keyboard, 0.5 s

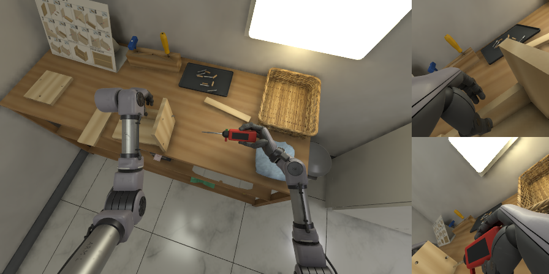R 141 637 299, -97 14 21, 21 -3 98, 30, tips -10 22 120, 22 61 123, 5 74 126, -14 78 122, -32 64 109. L -249 650 425, 2 100 0, -20 0 -98, 36, tips 15 -21 124, 23 -72 126, 5 -73 125, -13 -73 122, -34 -73 109. Base. Head 0 66. Camera 1528, 0 91 41, 100 0 0

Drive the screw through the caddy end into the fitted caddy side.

R> x15 L> r15 w1
